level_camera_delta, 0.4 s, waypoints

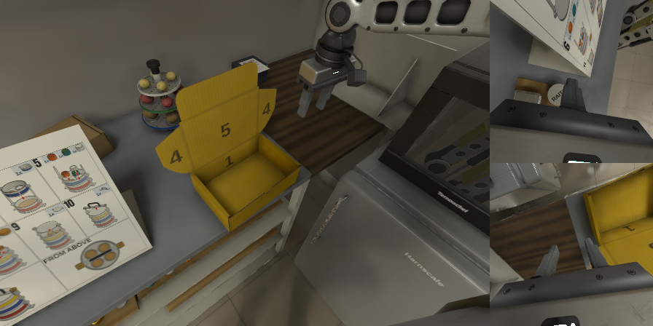R 164 325 450, -6 100 7, -86 -2 -52, 50. L -631 403 -15, 39 88 26, 55 0 -84, 0. Base. Head -10 50. Camera 518, 0 77 64, 100 0 0

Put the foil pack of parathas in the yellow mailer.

R500500500 L465497494493500511514 B500500500
